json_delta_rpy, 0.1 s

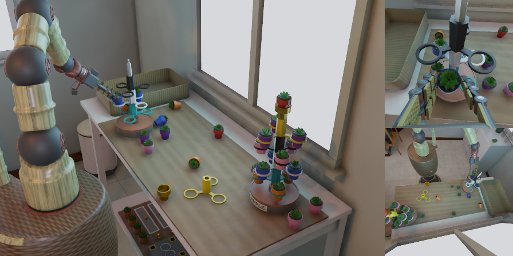R 606 354 206, 66 -23 -72, -29 -96 4, 46. Base. Camera -475 -963 992, 68 54 -50, 62 -79 -2

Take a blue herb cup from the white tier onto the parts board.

{"arm": {"position": {"x": -1.2, "y": 0.1, "z": 3.5}, "rotation": {"roll": -0.1, "pitch": -0.2, "yaw": 0.0}, "grip": 0.33}}
